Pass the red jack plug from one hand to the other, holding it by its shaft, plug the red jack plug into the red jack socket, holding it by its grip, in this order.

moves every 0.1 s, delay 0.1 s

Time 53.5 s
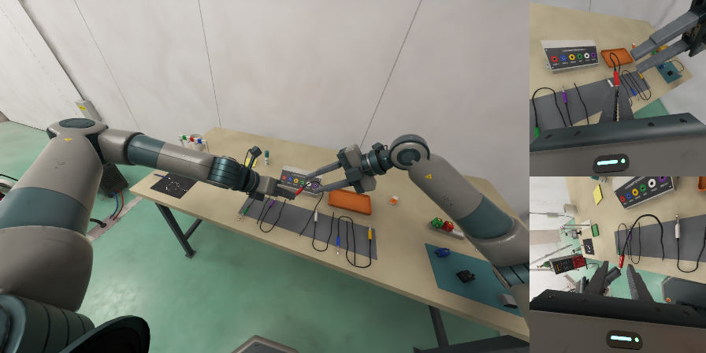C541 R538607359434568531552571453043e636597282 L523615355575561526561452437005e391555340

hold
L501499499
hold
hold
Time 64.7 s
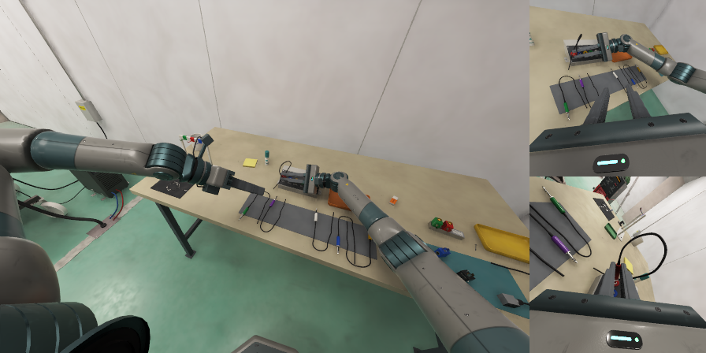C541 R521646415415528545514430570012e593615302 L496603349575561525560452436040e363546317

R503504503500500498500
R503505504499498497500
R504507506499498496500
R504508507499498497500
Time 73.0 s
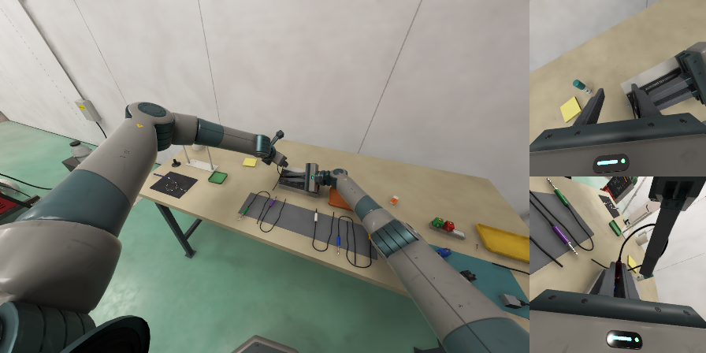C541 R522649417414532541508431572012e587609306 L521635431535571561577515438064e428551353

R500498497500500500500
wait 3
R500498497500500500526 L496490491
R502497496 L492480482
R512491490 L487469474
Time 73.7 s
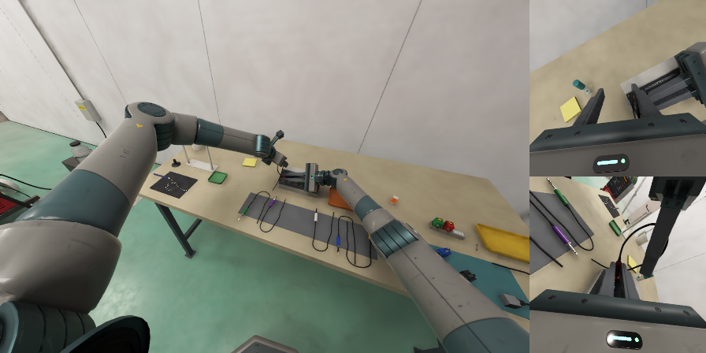C541 R521649417414532541508431572026e587609306 L520634429535571561577515438064e425549352

R523483484 L483465470e475478493
R533473477500501500500 L482461469e474473491
R535465473 L482460469e473472489
R532460471 L481462471e476475489
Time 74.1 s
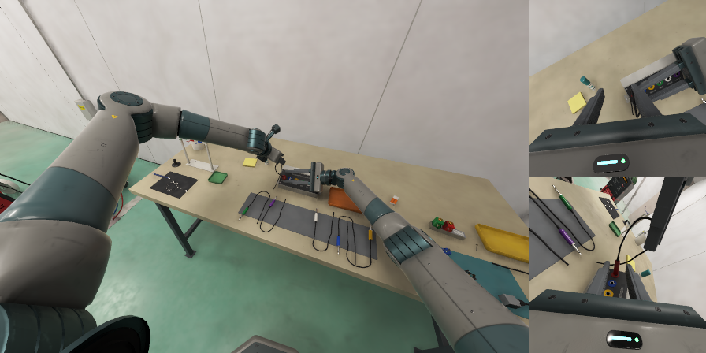C541 R530643412415532541509431572038e603611299 L514622420535570562577515438064e415541349

R526459472 L481464475e476477488
R518463476 L483470480e482481490
R513470482 L486476485e487486492
R507481488 L491486491e493491495
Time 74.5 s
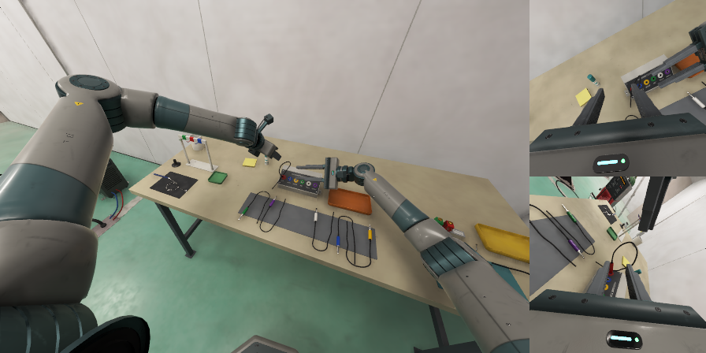C541 R538629404415532542509431572038e617608292 L508609412535570562577515438064e407533345

L496493496
L499498498
hold
hold
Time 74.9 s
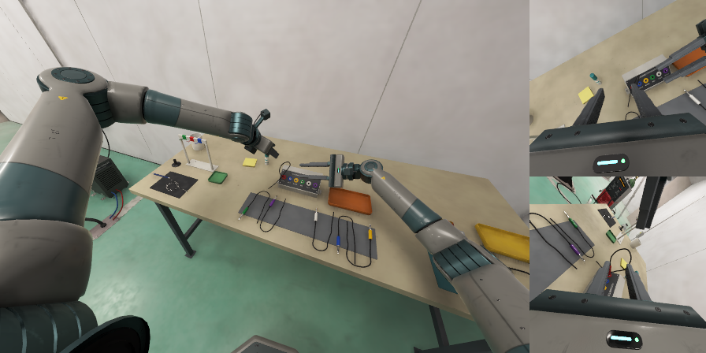C541 R540626402415532541509431572038e619608291 L506607411535571561577515438064e405532344

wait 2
L500499499
R499499499
hold
L499499499
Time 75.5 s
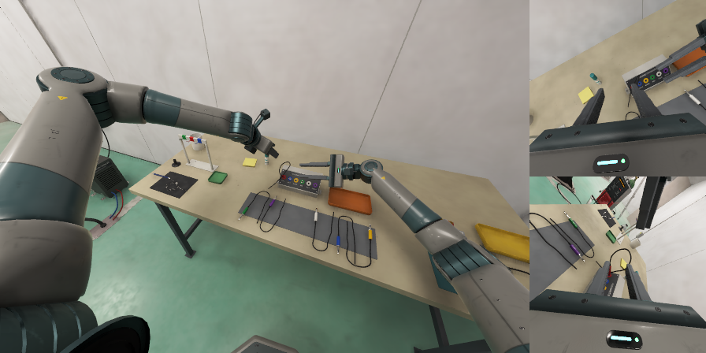C541 R539626402415532541509431572038e618608291 L506607411535571561577515438064e405532344

hold
hold
hold
hold
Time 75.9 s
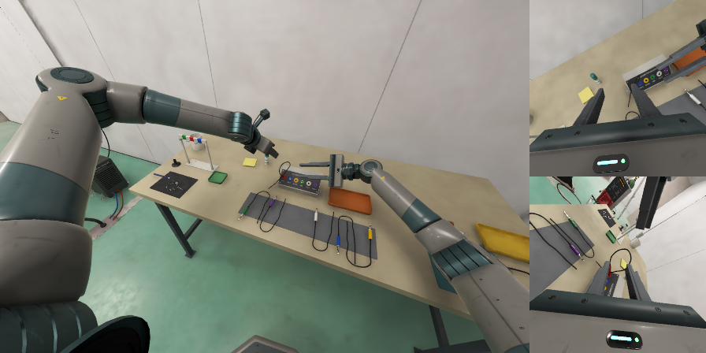C541 R539626402415532541509431572038e618608291 L506607411535571561577515438064e405532344

hold
hold
hold
hold
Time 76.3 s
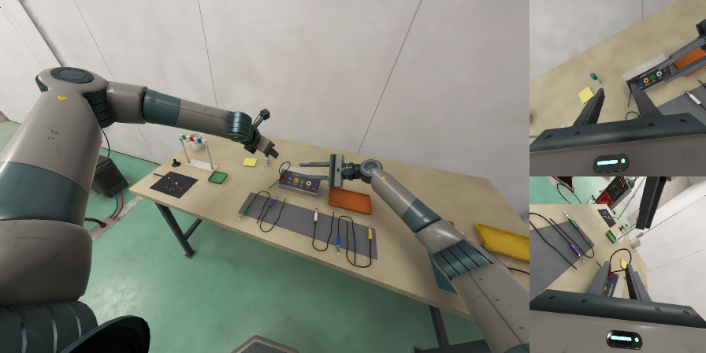C541 R539626402415532541509431572038e618608291 L506607411535571561577515438064e405532344

hold
hold
hold
hold
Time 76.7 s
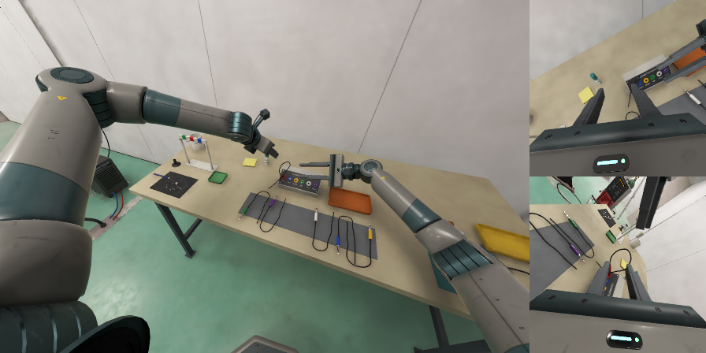C541 R539626402415532541509431572038e618608291 L506607411535571561577515438064e405532344

done
